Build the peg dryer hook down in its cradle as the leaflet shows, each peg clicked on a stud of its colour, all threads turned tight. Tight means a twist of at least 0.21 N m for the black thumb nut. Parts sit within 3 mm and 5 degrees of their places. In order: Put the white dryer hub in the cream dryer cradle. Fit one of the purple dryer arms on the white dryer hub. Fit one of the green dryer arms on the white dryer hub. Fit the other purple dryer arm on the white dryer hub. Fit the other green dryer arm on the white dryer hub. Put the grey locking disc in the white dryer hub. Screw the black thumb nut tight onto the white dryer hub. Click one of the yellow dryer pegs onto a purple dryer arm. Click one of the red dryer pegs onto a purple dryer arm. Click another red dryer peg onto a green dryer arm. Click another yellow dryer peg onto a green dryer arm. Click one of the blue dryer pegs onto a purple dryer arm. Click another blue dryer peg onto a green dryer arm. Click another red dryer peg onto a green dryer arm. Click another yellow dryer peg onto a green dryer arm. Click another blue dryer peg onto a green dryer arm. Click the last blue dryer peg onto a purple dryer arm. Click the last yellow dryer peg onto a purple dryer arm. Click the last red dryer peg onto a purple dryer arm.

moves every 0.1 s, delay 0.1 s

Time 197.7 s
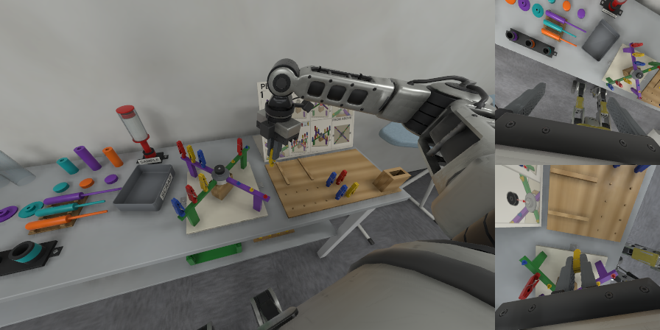C545 R516583346501600499564499424011e587536322 L408516297500600500591500542110e397483229 E476545

R449486510500482501500
R449487511500483500500
R453492510501484500500
R470506506501490501500
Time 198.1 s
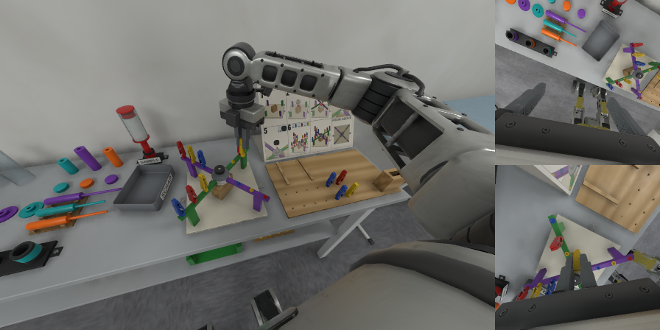C545 R494577350501600499583499444011e565534330 L408516297500600500591500542110e397483229 E476545

R488519503500496501500
R498517501
hold
R500501500501500500500
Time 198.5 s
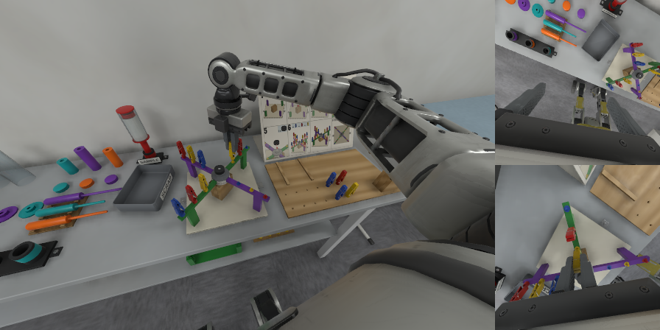C545 R488583351500600499586500450011e557536331 L408516297500600500591500542110e397483229 E476545

R500500500
hold
R500502500
R500504500
